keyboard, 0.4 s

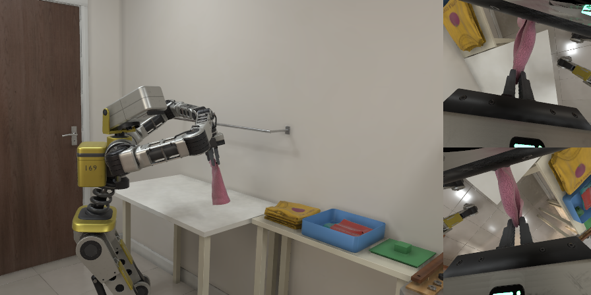R -14 338 1692, 25 97 5, 94 -25 21, 11. L -38 337 1793, 26 96 6, -94 26 -21, 8. Base. Camera 649, 1 16 99, 100 -4 0

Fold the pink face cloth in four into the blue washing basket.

R> x3 L> x2 B 0 0 13.2
